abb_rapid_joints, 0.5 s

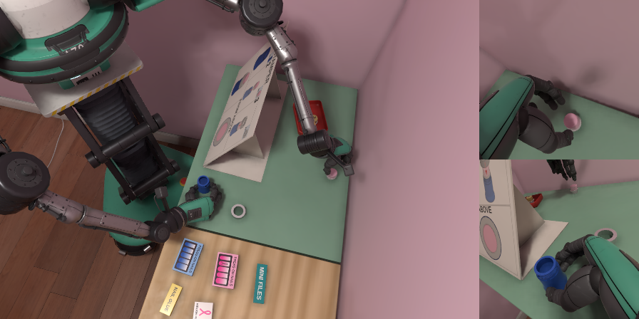R joints 71 6 -137 55 -152 -40 -72, 371 104 19, -62 51 -60, 63 77 0, 31, tips 15 23 124, 24 69 125, 7 69 125, -10 43 56, -22 41 51. L joints 79 39 -115 55 60 -66 128, 573 444 68, 15 -1 -99, -1 -100 1, 41, tips 15 -19 124, 24 -75 125, 6 -75 125, -10 -40 66, -21 -39 59. Torso joints 357. Base. Camera 723 -54 939, -35 29 -89, 62 79 2
T_ROB_R: MoveAbsJ [71.0,6.0,-136.9,55.4,-151.6,-39.8,-71.9], vmax, fine, tool0;
T_ROB_R: g_MoveTo 30.9;
T_ROB_R: Set_thumb [15.0,23.2,124.1];
T_ROB_R: Set_index [23.6,69.2,125.3];
T_ROB_R: Set_middle [6.6,69.0,125.1];
T_ROB_R: Set_ring [-9.8,42.9,56.1];
T_ROB_R: Set_little [-21.8,41.3,51.0];
T_ROB_L: MoveAbsJ [78.7,39.4,-115.2,55.5,59.7,-65.8,128.4], vmax, fine, tool0;
T_ROB_L: g_MoveTo 41.1;
T_ROB_L: Set_thumb [14.8,-19.2,124.3];
T_ROB_L: Set_index [23.8,-75.4,125.0];
T_ROB_L: Set_middle [5.9,-75.2,125.0];
T_ROB_L: Set_ring [-9.7,-40.1,66.1];
T_ROB_L: Set_little [-21.4,-39.5,59.4];
Set_torso [357.3];
Set_base [0.0,0.0,0.0];

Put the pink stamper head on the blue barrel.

T_ROB_R: MoveAbsJ [70.8,5.9,-137.0,55.0,-151.7,-39.9,-71.9], vmax, fine, tool0;
T_ROB_R: g_MoveTo 16.0;
T_ROB_R: Set_thumb [16.8,51.2,115.1];
T_ROB_R: Set_index [22.1,52.8,120.3];
T_ROB_R: Set_middle [5.9,55.8,120.3];
T_ROB_R: Set_ring [-10.0,42.8,55.9];
T_ROB_R: Set_little [-21.1,40.5,51.7];
T_ROB_L: MoveAbsJ [72.6,33.6,-113.7,44.2,60.6,-61.3,126.1], vmax, fine, tool0;
T_ROB_L: g_MoveTo 23.8;
T_ROB_L: Set_thumb [15.2,-27.4,124.9];
T_ROB_L: Set_index [23.8,-68.6,125.4];
T_ROB_L: Set_middle [6.2,-68.4,125.7];
T_ROB_L: Set_ring [-9.9,-40.1,66.6];
T_ROB_L: Set_little [-21.5,-39.3,60.0];
Set_base [0.0,-0.1,0.0];
